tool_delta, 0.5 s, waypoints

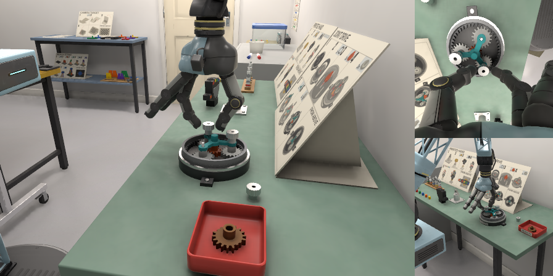R 4 225 614, 0 100 0, -96 0 29, 32, tips 0 -29 176, 30 124 157, 0 27 178, -30 123 158. Camera 313, 0 40 92, 100 -1 0

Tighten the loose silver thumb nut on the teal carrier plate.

R500500500500500515483t500510498i500498501m500487498r500500499
